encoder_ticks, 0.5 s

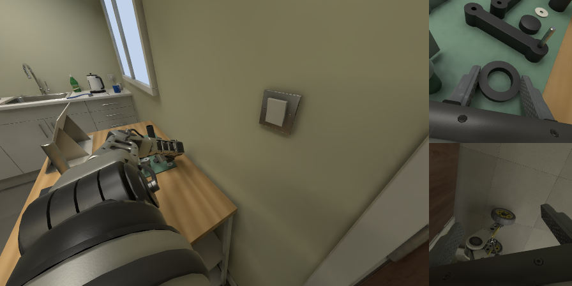R joints 91 135 -123 122 -109 64 -128, 100 -500 791, 0 0 -100, -87 -50 0, 110. L joints 11 79 -43 56 36 -64 -68, 220 810 804, -28 76 -59, 94 35 0, 56. Torso joints 395. Base. Head 55 30. Camera 92 74 1293, 50 71 -50, 82 -57 0
3084,3587,648,3438,803,2772,589,110,2170,2942,1563,2690,2460,1320,1280,56,395,0,0,2048,2674,2389

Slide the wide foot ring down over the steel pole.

3084,3587,647,3437,803,2771,588,110,2158,2977,1566,2727,2484,1309,1283,46,395,0,0,2048,2674,2389
